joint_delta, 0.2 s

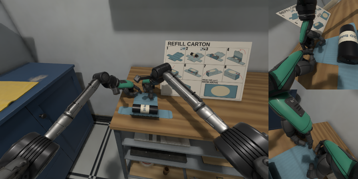R joints 71 6 -46 60 36 -71 12, 679 -5 4, -5 -3 -100, 91 41 -6, 25, tips 16 19 106, 16 74 107, 6 44 75, -10 40 66, -21 39 60. L joints 57 20 -30 72 61 -64 -32, 665 89 -4, 12 -15 -98, -62 76 -19, 0, tips 33 -78 95, 29 -110 121, 6 -41 64, -10 -38 59, -22 -37 55. Torso joints 188. Base. Camera 176 10 427, 79 9 -61, 10 -99 -2

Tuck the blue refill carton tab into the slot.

R495502499506499499502499t500500500i500499499m500500500r500500500l500500500 L507495488484489491501500t500499499i499513504m500500500r500500500l500500500 B500500500
